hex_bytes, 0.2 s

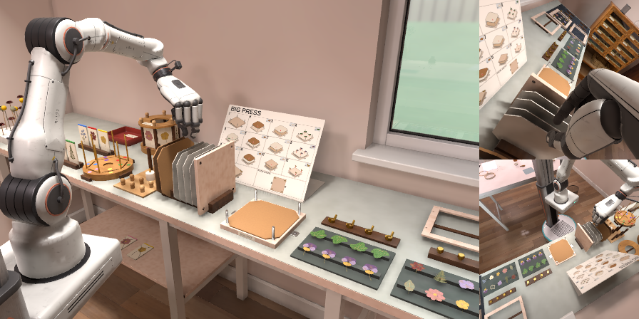R -183 415 1221, -1 100 -1, 81 1 -59, 3, tips 21 49 177, 22 85 179, 9 62 105, -14 57 94, -30 55 85. Base. Camera 664, -1 39 92, 100 2 0

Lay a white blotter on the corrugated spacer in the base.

7FB7E7895800800800F9A800800800800800800800800800800800800800800800800800800
